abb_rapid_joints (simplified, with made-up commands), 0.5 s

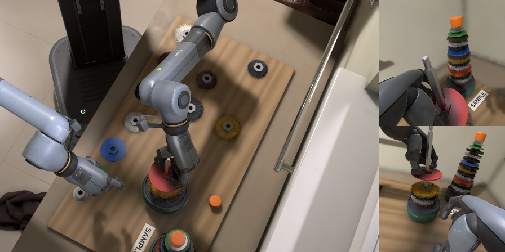R joints 42 41 -41 89 71 -59 16, 631 -80 131, -25 32 -92, 86 51 -5, 29, tips 17 15 108, 27 77 109, 6 44 75, -13 40 66. L joints 42 28 -41 92 19 -76 87, 689 69 183, 14 -38 -91, -88 -47 6, 13, tips 18 -24 108, 25 -63 109, 6 -45 66, -13 -42 58. Torso joints 664. Base. Camera 1055 -70 1463, -35 16 -92, 28 96 7
T_ROB_R: MoveAbsJ [41.7,40.5,-40.7,89.0,71.5,-58.5,15.7], v10, fine, tool0;
T_ROB_R: g_MoveTo 28.7;
T_ROB_R: Set_thumb [17.4,15.2,108.2];
T_ROB_R: Set_index [26.8,77.3,109.0];
T_ROB_R: Set_middle [5.6,43.6,74.6];
T_ROB_R: Set_ring [-13.1,40.5,66.3];
T_ROB_L: MoveAbsJ [41.8,27.6,-40.8,91.7,19.1,-75.8,87.4], v10, fine, tool0;
T_ROB_L: g_MoveTo 13.2;
T_ROB_L: Set_thumb [17.6,-24.1,107.7];
T_ROB_L: Set_index [25.4,-63.1,109.3];
T_ROB_L: Set_middle [5.6,-44.6,65.7];
T_ROB_L: Set_ring [-13.5,-42.3,58.1];
Set_torso [664.2];
Set_base [0.0,0.0,0.0];

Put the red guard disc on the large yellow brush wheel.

T_ROB_R: MoveAbsJ [41.8,40.4,-40.7,88.8,71.5,-58.5,15.6], v10, fine, tool0;
T_ROB_R: Set_thumb [17.3,14.8,108.1];
T_ROB_R: Set_index [27.0,77.8,109.0];
T_ROB_R: Set_middle [5.6,43.9,74.0];
T_ROB_R: Set_ring [-13.2,40.6,66.3];
T_ROB_L: MoveAbsJ [39.1,26.2,-42.7,87.7,16.0,-70.1,88.2], v100, fine, tool0;
T_ROB_L: g_MoveTo 0.0;
T_ROB_L: Set_thumb [18.2,-26.0,106.6];
T_ROB_L: Set_index [25.5,-58.8,107.9];
T_ROB_L: Set_middle [5.6,-44.7,65.7];
T_ROB_L: Set_ring [-13.4,-42.3,58.0];
Set_base [0.1,0.0,0.0];
